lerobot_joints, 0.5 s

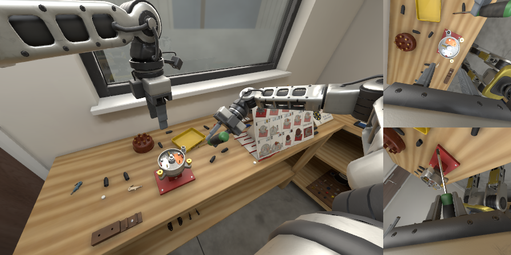R joints 104 73 -121 95 -32 70 38, 391 -262 174, -12 79 -61, -64 -53 -56, 26. L joints 113 -5 -94 68 -67 93 -9, 427 -89 303, 0 0 -100, -99 -15 0, 56. Torso joints 480. Base. Head -27 38. Camera 117 -39 506, 71 -35 -61, -45 -89 0
{"right_j1.pos": 103.7, "right_j2.pos": 73.4, "right_j3.pos": -120.5, "right_j4.pos": 95.4, "right_j5.pos": -31.9, "right_j6.pos": 69.9, "right_j7.pos": 37.6, "right_grip.pos": 24, "left_j1.pos": 112.9, "left_j2.pos": -4.6, "left_j3.pos": -94.1, "left_j4.pos": 67.7, "left_j5.pos": -66.5, "left_j6.pos": 93.3, "left_j7.pos": -9.1, "left_grip.pos": 50, "t1.pos": 480.2, "forward.pos": 0.0, "left.pos": 0.0, "turn_left.pos": 0.0, "pan.pos": -26.6, "tilt.pos": 37.9}

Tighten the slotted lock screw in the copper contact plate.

{"right_j1.pos": 105.0, "right_j2.pos": 71.1, "right_j3.pos": -121.0, "right_j4.pos": 93.8, "right_j5.pos": -25.7, "right_j6.pos": 71.7, "right_j7.pos": 58.7, "right_grip.pos": 15, "left_j1.pos": 112.9, "left_j2.pos": -4.6, "left_j3.pos": -94.1, "left_j4.pos": 67.7, "left_j5.pos": -66.5, "left_j6.pos": 93.3, "left_j7.pos": -9.1, "left_grip.pos": 50, "t1.pos": 480.2, "forward.pos": 0.0, "left.pos": 0.0, "turn_left.pos": 0.0, "pan.pos": -26.6, "tilt.pos": 37.9}
